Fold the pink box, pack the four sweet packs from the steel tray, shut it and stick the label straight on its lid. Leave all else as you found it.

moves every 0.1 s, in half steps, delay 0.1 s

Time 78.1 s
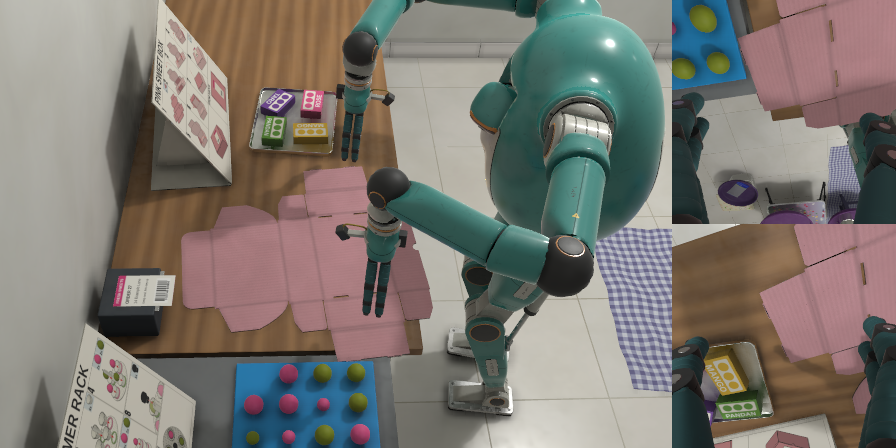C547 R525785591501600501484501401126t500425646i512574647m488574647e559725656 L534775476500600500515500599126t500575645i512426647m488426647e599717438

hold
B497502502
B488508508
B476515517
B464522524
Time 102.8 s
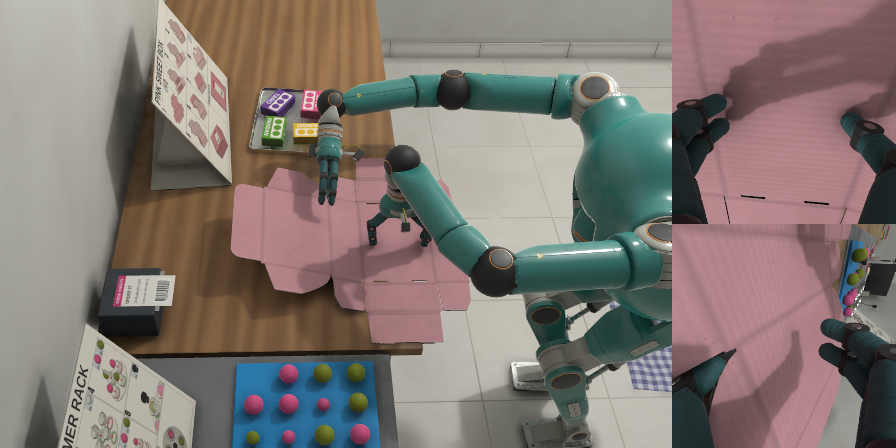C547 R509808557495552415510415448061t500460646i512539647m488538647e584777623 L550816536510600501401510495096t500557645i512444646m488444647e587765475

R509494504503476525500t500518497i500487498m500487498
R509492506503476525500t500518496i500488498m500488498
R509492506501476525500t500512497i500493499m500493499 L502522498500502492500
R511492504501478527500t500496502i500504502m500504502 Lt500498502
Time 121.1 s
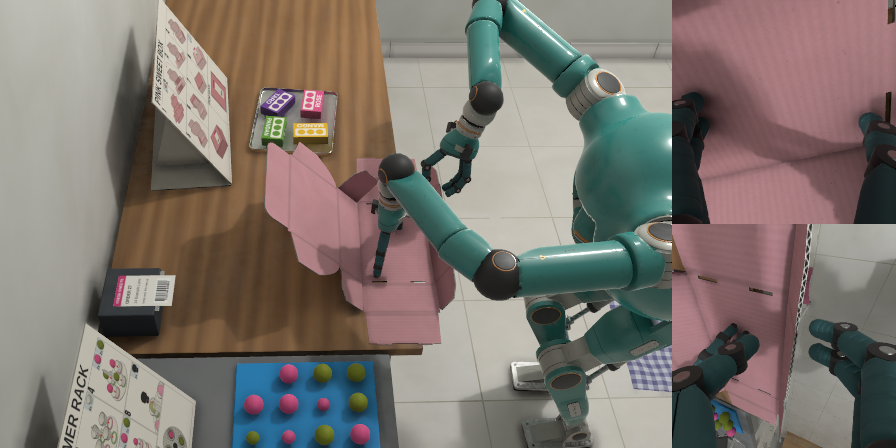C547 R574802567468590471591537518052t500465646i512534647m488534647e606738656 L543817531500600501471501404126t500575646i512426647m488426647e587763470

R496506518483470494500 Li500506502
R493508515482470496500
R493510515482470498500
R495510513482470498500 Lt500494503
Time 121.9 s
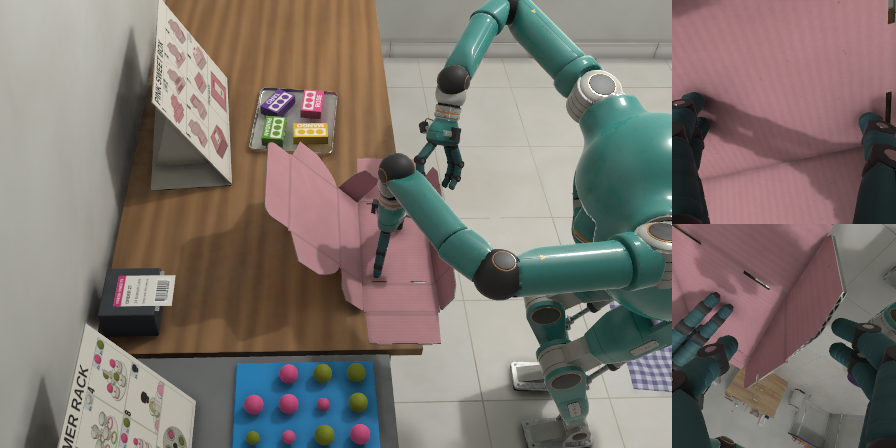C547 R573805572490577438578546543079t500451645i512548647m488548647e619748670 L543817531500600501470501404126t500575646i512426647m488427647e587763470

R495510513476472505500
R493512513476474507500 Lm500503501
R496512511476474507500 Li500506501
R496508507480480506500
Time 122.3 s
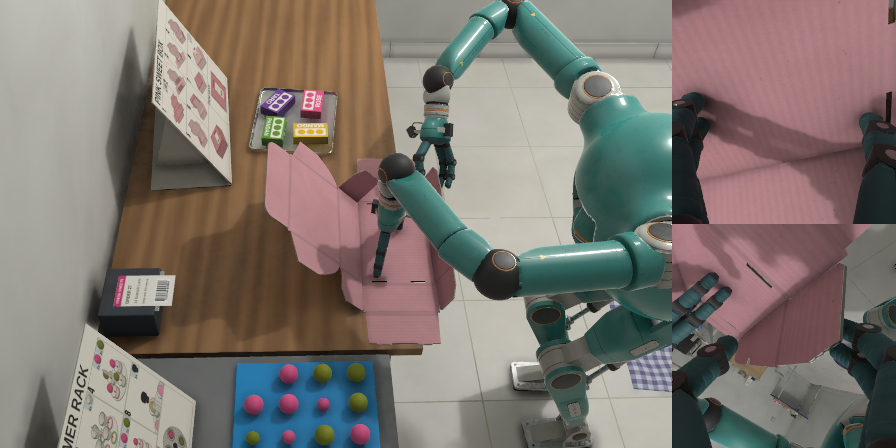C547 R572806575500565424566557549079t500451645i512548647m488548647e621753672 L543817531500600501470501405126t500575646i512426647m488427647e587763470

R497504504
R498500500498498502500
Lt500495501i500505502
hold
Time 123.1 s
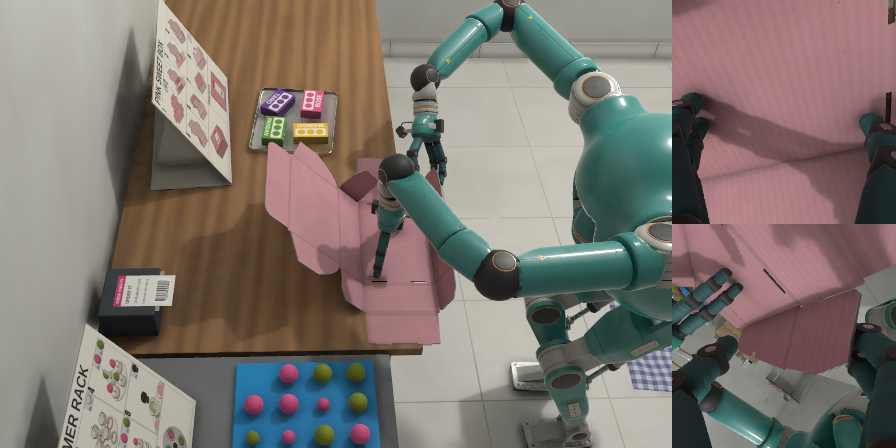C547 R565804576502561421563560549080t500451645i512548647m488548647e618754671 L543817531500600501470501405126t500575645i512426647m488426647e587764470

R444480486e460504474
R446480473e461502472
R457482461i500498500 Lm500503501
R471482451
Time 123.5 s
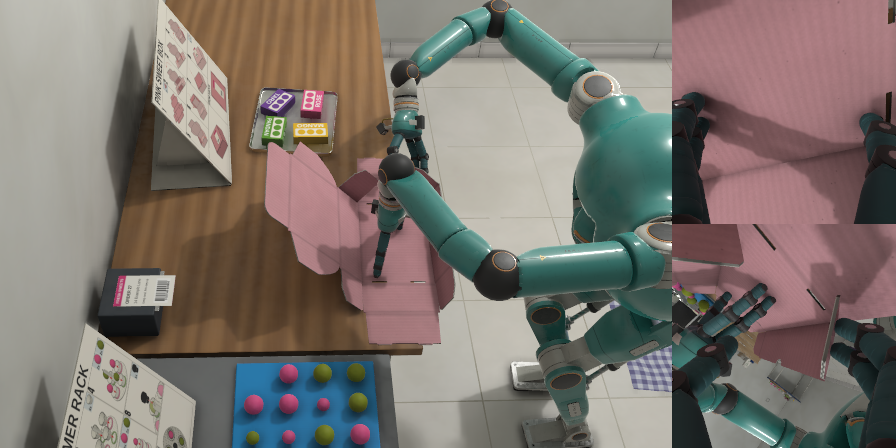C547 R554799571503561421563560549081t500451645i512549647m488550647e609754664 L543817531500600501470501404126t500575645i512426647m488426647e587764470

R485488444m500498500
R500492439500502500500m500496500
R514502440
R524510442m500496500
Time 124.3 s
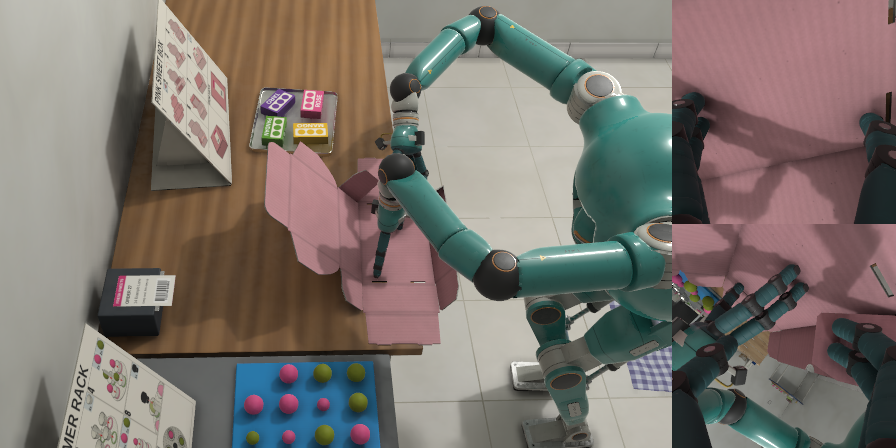C547 R553798561502562421563560549079t500451645i512548647m488546646e604755659 L543817531500600501469501405126t500575646i512428647m488427647e587763470

R506502579503500507500t500492500i500508500m500510500e547486540 L508460502499522494500t500495502
R529506577511502518500t500490500i500510500m500512500 L509456506502530492500t500501500i500498500m500499500
R544508576515502528500 L511466506502534490500t500504499i500496499m500498500
R546506577516502530500 L513470509502534492500i500496499
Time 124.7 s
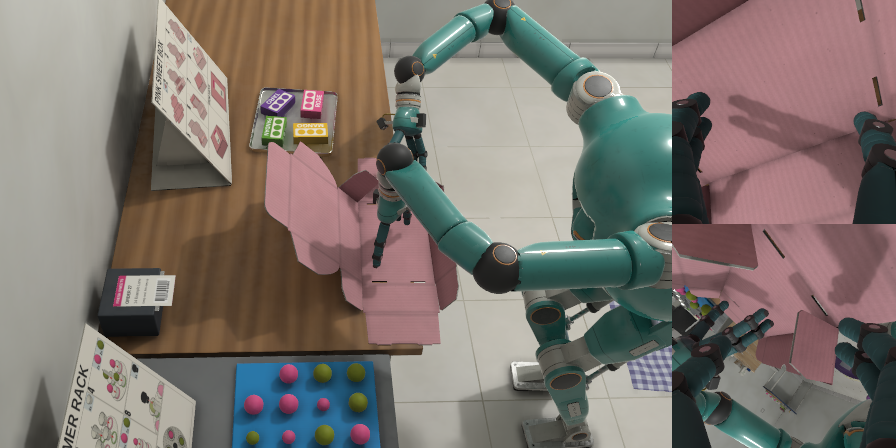C547 R557799578493566425556565552096t500443646i512556647m488556647e618751670 L545809532506600501450504413126t500572647i512428647m488427647e587760473

R546508577519502528500 L515478507504534493500t500503499
R546510575519500528500 L517480506506534493500t500501499
R542514574517500528500 L521484506507534493500
R539522571517502528500 L525488507507534495500
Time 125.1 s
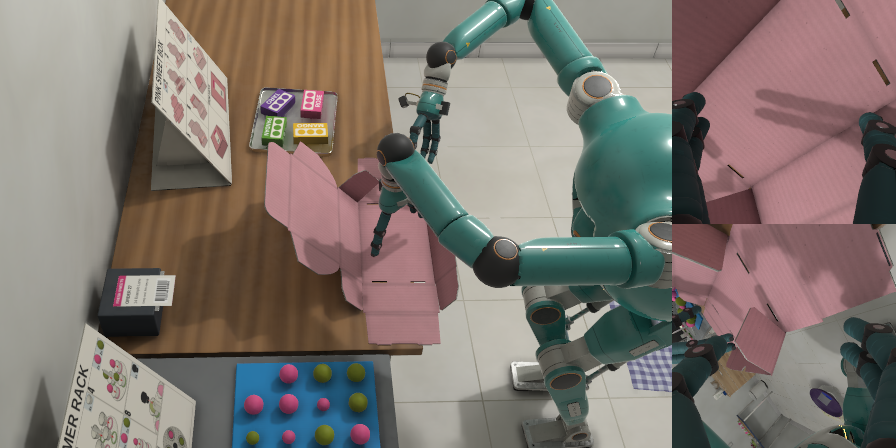C547 R567802595477572435541568560099t500441645i512558647m488558646e638747678 L549804534512599502430510429126t500575646i512427647m488426647e587758473

R535532568519504526500 L529492508507534495500
R530540565519504526500 L529492508509534496500e502492490
R526548562519504526500 L529492508511534496500e502486488
R523556560521504527500 L529492508511534498500e502488488
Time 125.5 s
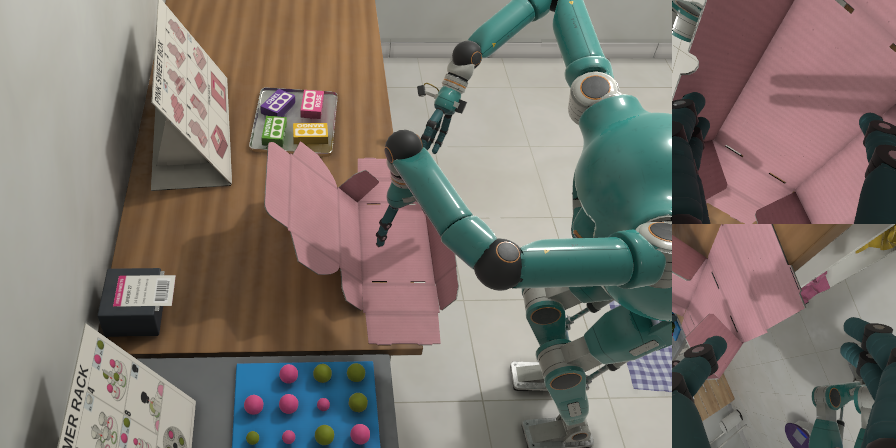C547 R573810610459574446529567569099t500441645i512558647m488558646e655743681 L556802536515599506414516451126t500575645i512427647m488426647e588757471

R518560553520504524500 L527494508509532498500
R512558543516504520500 L523492509509528498500
R507558534513504515500e500504500 L523494507509526498500
R496562518508502510500e480524506 L522498504509526498500
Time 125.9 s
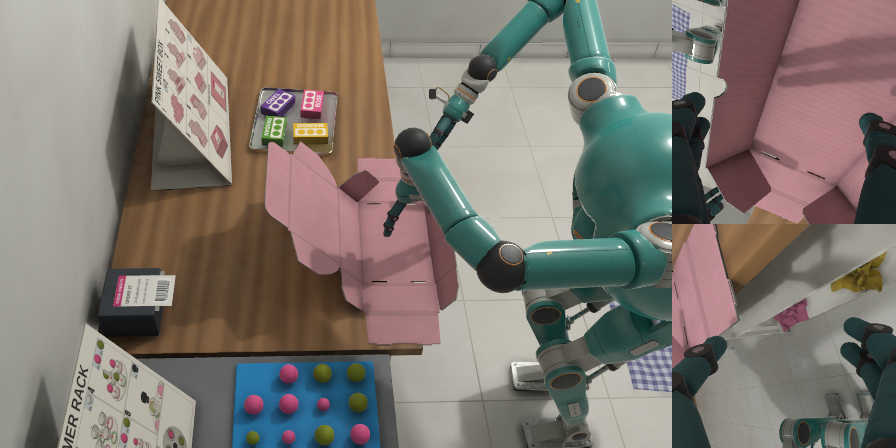C547 R576823620446572456521562576099t500441645i512558647m488558646e660741680 L561801537518598509406520473126t500575645i512427647m488426647e588757469

R485566501503502505500e458538508 L520500504509526498500
R482556496502500502500e456534505 L516516501508528500500
R490528498 L510548492508530502500
L503568484506528501500
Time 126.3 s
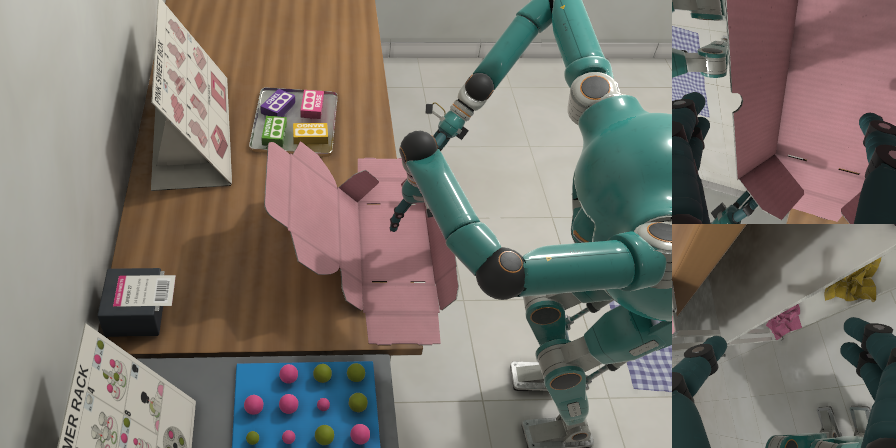C547 R573834620445571457520562576099t500441645i512558647m488558646e652747682 L565805537520597511402521495126t500575645i512427647m488426647e588761466

L495568483506524501500
L492552488504518503500
L495526495
L498520498
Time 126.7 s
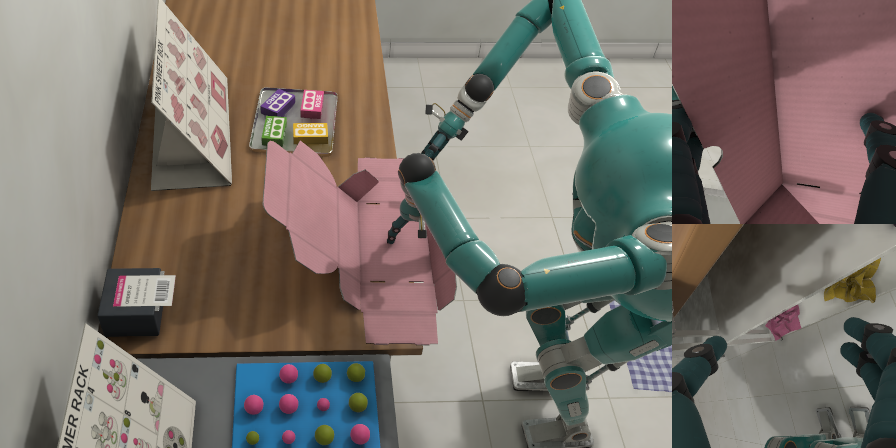C547 R574833620444571457520561576099t500441645i512558647m488558646e653747682 L564814535518598511402517509126t500575645i512425646m488426647e589766463

L498518498499500494500
hold
R491500494 Li500503501
R477500485500502500500 Lt500499501
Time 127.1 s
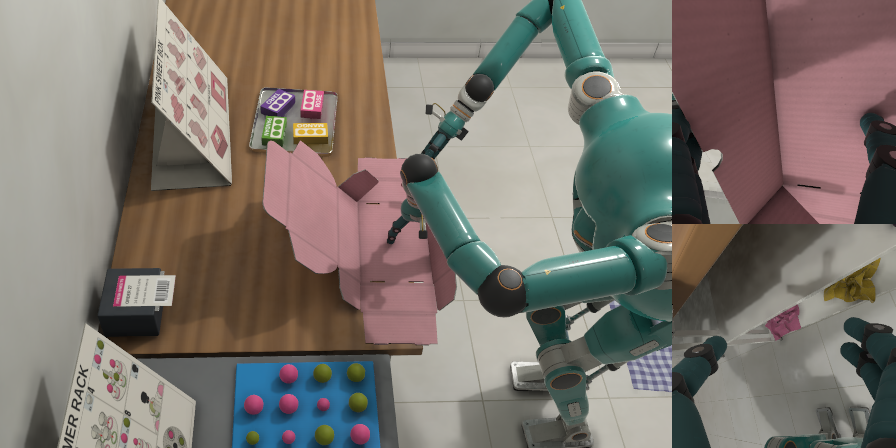C547 R573833619445571457520561576099t500441645i512558647m488558646e652748682 L564814535517598511402516509126t500576645i512424646m488426647e589766463

R464502476 Li500504502
R461502472
R468490477500500498500
R482466486500498498500 Li500504502
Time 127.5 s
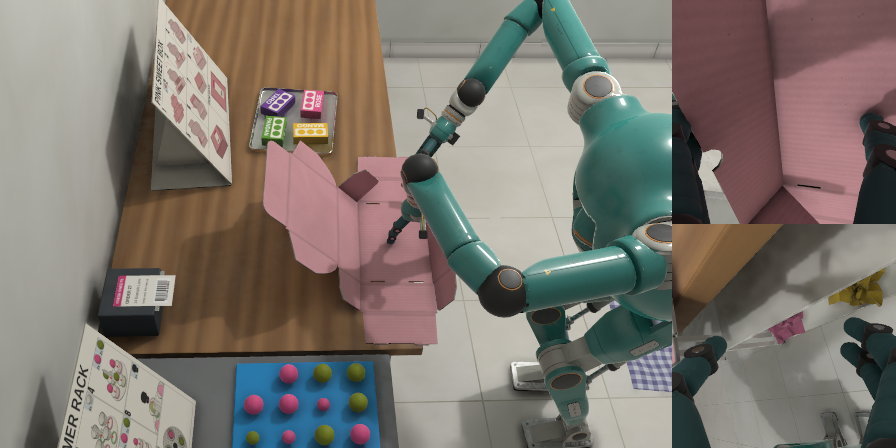C547 R566833614445572458521561576099t500441645i512558647m488558646e643749680 L564814535517598511402516509126t500576646i512424646m488426647e589766463

R491448492501494496500 Li500505502
R495446495499490494500t500499500 L498516500
R493450494498486491500
R490450490496484491500 Lt500498501i500505502
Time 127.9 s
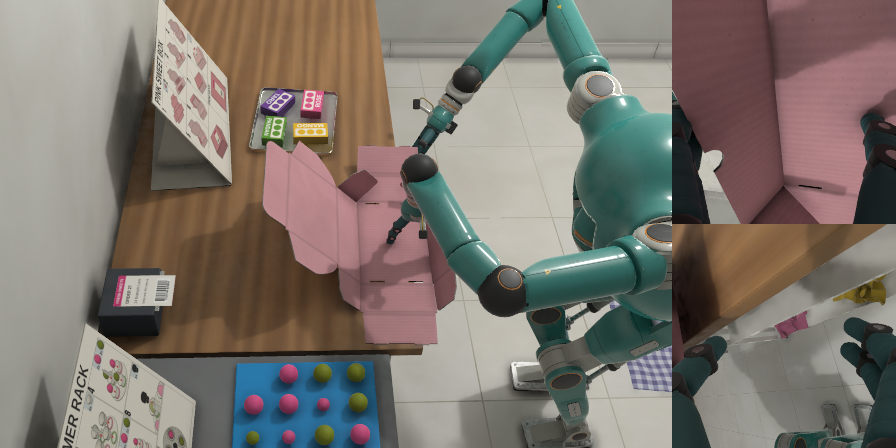C547 R565821613450574454518560578099t500441646i512558647m488558646e647747681 L564814535517598511402516508126t500576645i512425646m488426647e589766463

R486444481496478489500
R483440474496474489500
R480442467496472491500 Lt500497501
R477448463495470493500
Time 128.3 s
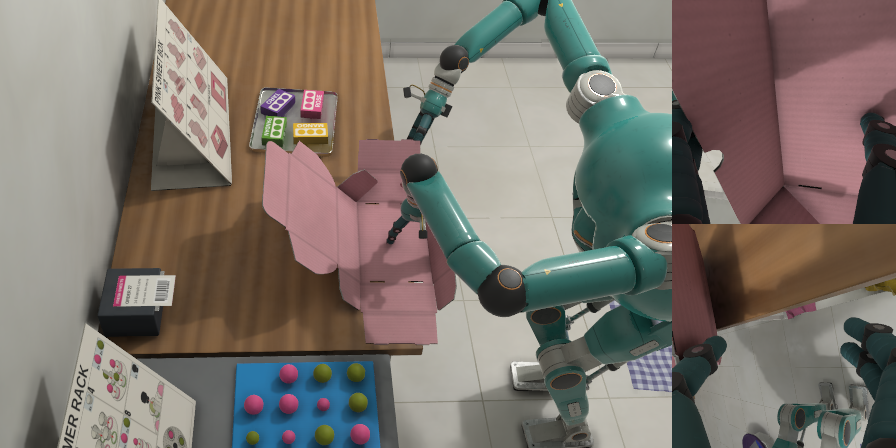C547 R562809608465575445507561579099t500441646i512558647m488558646e643746679 L564814535517598511402516508126t500576645i512426646m488426647e589766463

R476456458496468497500
R474462456496468501500
R475466454495470503500
R473472452494470507500t500492499i500507500m500507500e446492475 Lt500497501
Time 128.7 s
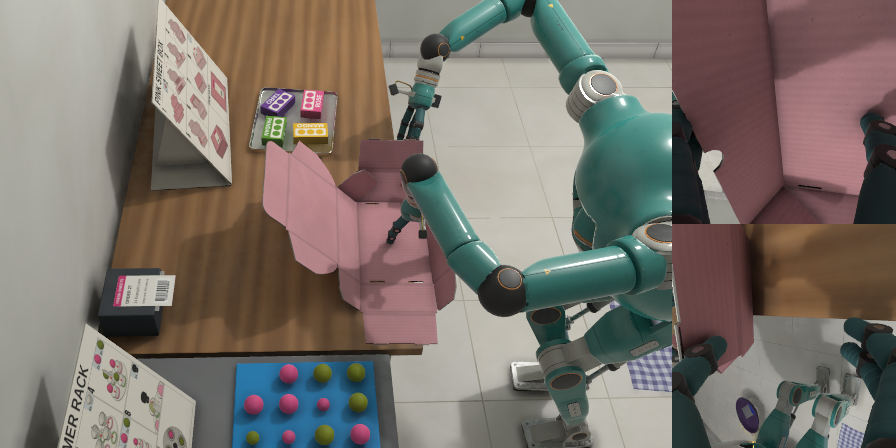C547 R557800598479574436489564576099t500442646i512558647m488558646e631745675 L564814535517598511402516508126t500576645i512426646m488426647e589766463

R468484449498468510500t500481498i500514500m500513500
R464494448500468512500t500482499i500511501m500510501 L497518495502506492500i500505502
R464502448500468512500t500488499i500509500m500508500 L495518487503520495500t500496501
R465500450497470516500t500499501i500505500m500506500 L492520480505532497500
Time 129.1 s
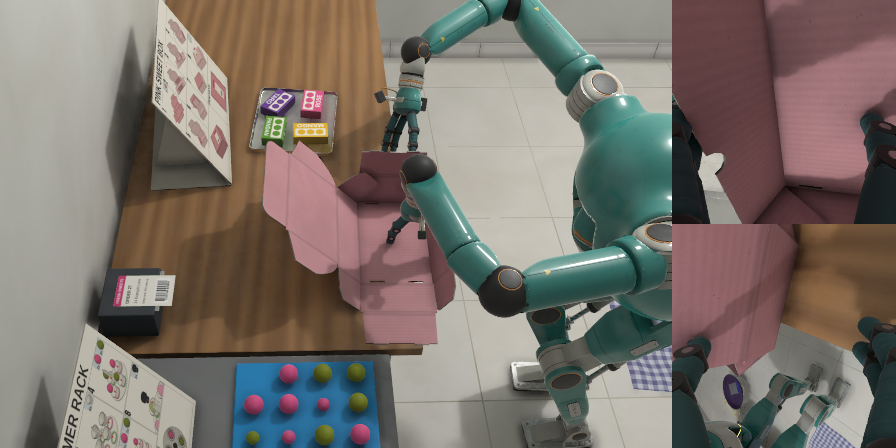C547 R551797587489571431465562570126t500424645i512571647m488570647e618745668 L564814534517598511402515515126t500575645i512426647m488426647e590766462

R469502453496476520500t500500501 L492520480505538495500
R470504459495480524500t500501501m500502500 L492520480505538495500i500503501
R471506463494484527500t500501500 L492520480505538495500t500499501i500502500
R470508467494488529500 L493518482505532495500i500501500
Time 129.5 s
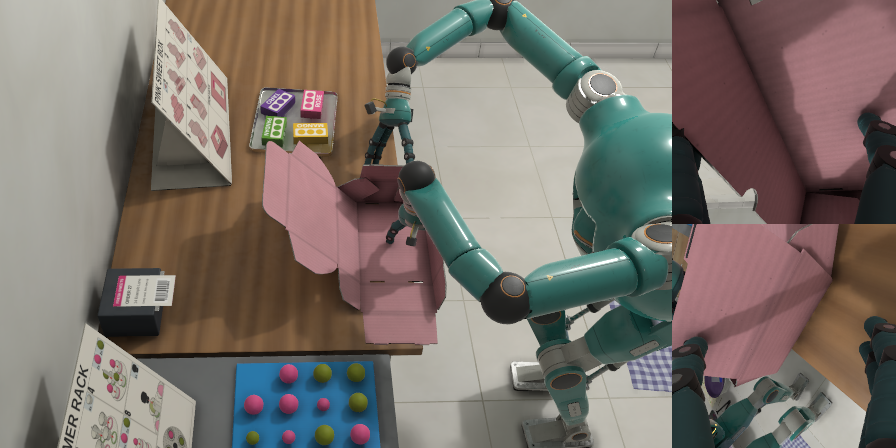C547 R545797577489567426443557560126t500424645i512575647m488574647e610748663 L562815529517598511409511540126t500574645i512429647m488426647e591767459

R472510468492490529500e486512491 L496518491504520493500t500500501
R468512469489490526500t500502501 L498516498500508492500
R463514470482492519500 Li500500501
R460520474477494512500t500504502 Lt500497501
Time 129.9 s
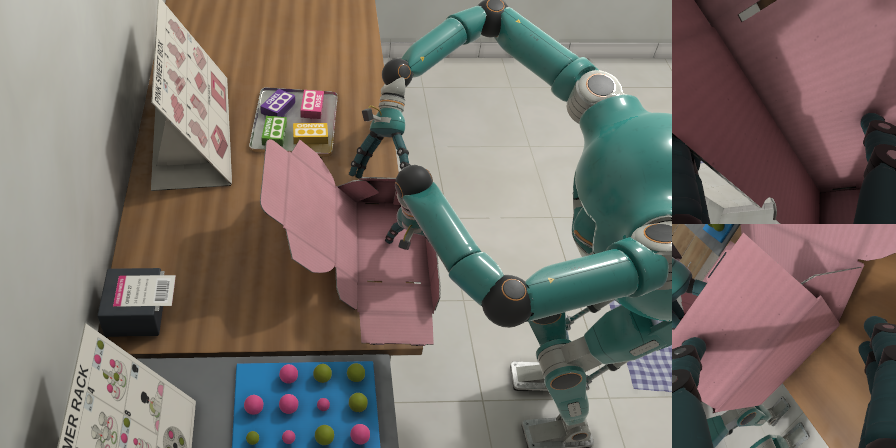C547 R538799570484556419428550549126t500423644i512575647m488574647e606754661 L562815528517598511412510547126t500576645i512427647m488426647e591768459

R460522478474492505500t500505502
R464522478473490503500
R478518479473486501500t500506502 Li500503501
R492514480475482503500 Lt500496502
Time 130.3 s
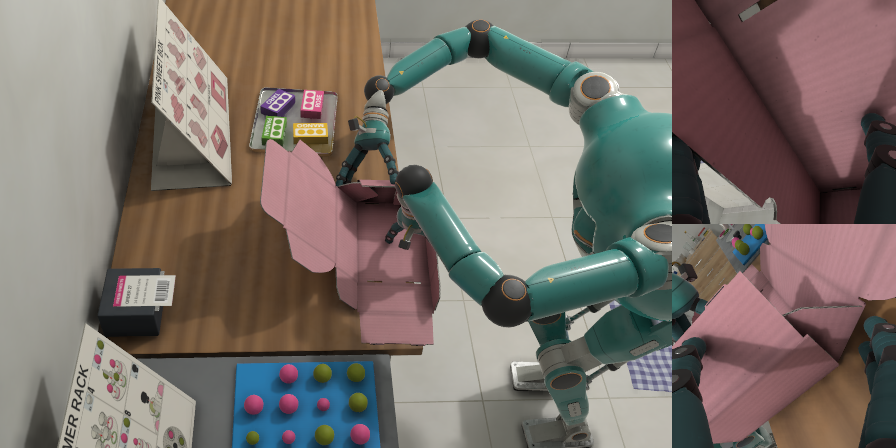C547 R532802565490539408423556532126t500423645i512575647m488574647e600767656 L562815528518598511412510547126t500576645i512425646m488426647e591768459

R504508482478482506500t500506503
R517502487485484511500
R535494491496488522500i500498500 Lt500496502
R544490493507494528500e524480531 Lt500496501
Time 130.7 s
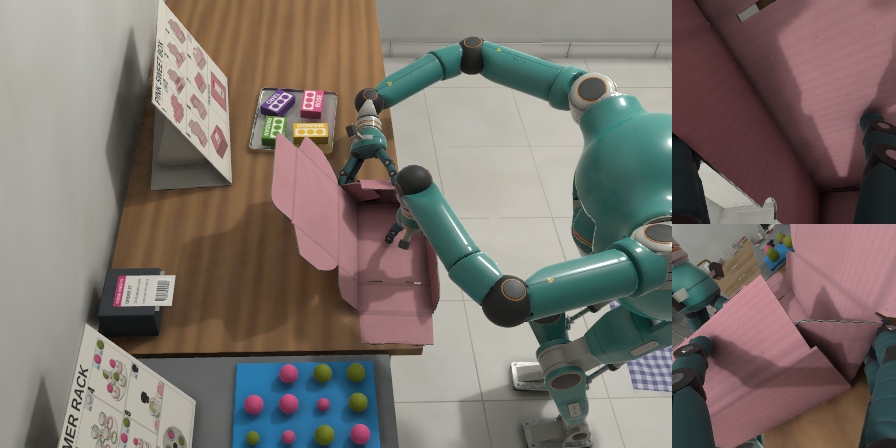C547 R535801563498528404416551517126t500428647i512577646m488575646e600774655 L561815528517598511412510547126t500575646i512426647m488426647e591768459

R542494492512498529500i500496501e526470532 L502516498
R533504490516502530500t500499499i500497501e521470525
R522514490521504529500t500498499i500500501m500496502
R514514491520504522500t500497498
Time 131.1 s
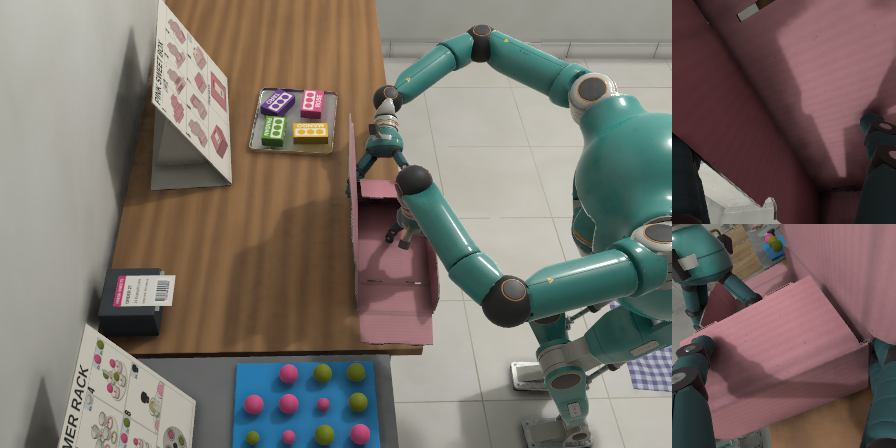C547 R541802562489537408407529523126t500429647i512574646m488577645e605767661 L562815528518598512413510548126t500576645i512426647m488426647e591768459

R507508493512502513500m500495502
Rt500497499i500497501m500494502
Lt500496502
Ri500496501m500495502
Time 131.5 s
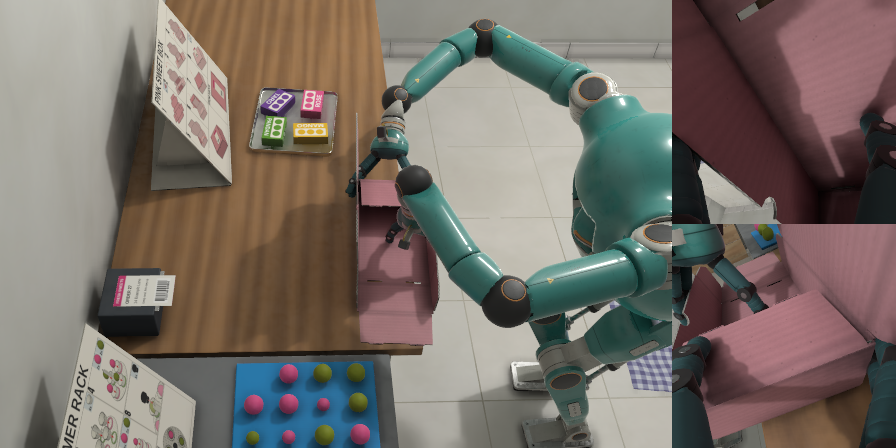C547 R542803561485540410406523526126t500426646i512576646m488575646e605766662 L562815528518598512413510548126t500575645i512426647m488426647e591768458

Li500501500
R500502498504502499500i500497501m500495502 L500516498497504493500
R489502506515510497500i500497501 L497516493499510494500t500496502
R483500511524518493500t500502501m500496502 L498516491499512494500
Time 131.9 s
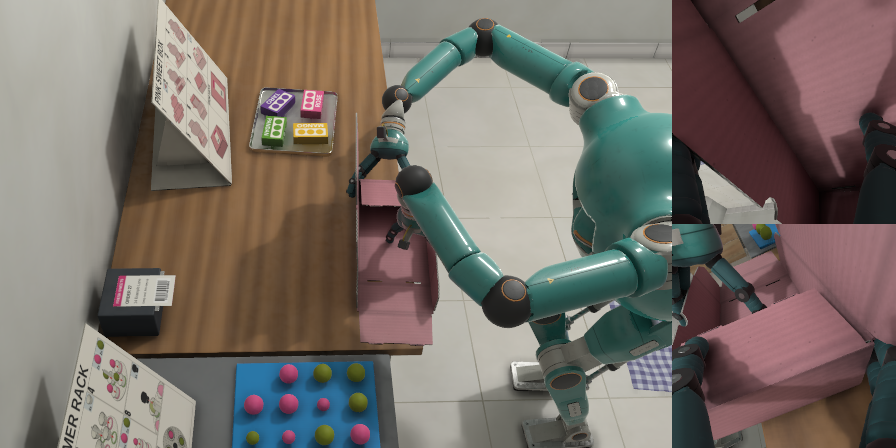C547 R541803562483544412407523529126t500424645i512573647m488573647e605763661 L561815528517598512414509551126t500575646i512426646m488426647e591768458

R489498514527524489500t500509503i500494502m500494502
R499498514527524489500t500518505i500489503m500490503
R505500513525524489500t500526507i500482505m500483504
R505500513523524488500t500520504i500487503m500488502
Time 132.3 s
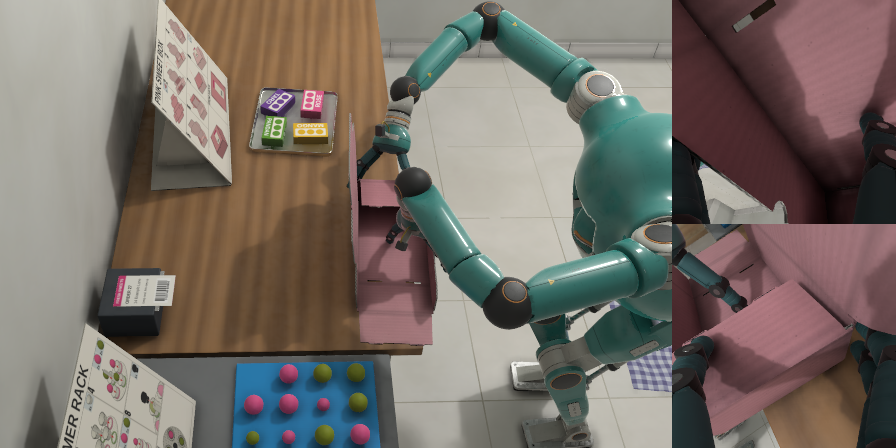C547 R541803565474561426416523549110t500436649i512563650m488562650e606749660 L561815527518598512416509553126t500575646i512427646m488426647e591768458

R504500511520524490500t500520502i500487502m500487501 Lt500495501i500500501
R503500507516522491500t500514501i500490501m500492501
R504500503512518490500t500513499i500490500m500492500e498458479
R502502502510514490500t500508498i500494499m500496499
